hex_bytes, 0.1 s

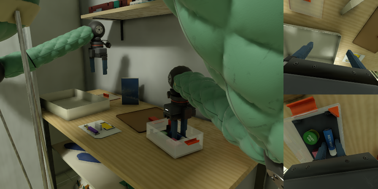R 132 333 690, 0 100 0, 87 0 49, 29. L -229 152 1089, 0 100 0, 68 0 -74, 110. Camera 1097, 0 25 97, 100 1 0

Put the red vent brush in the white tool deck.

80C7FC76D800800800AA4800800800800800800000
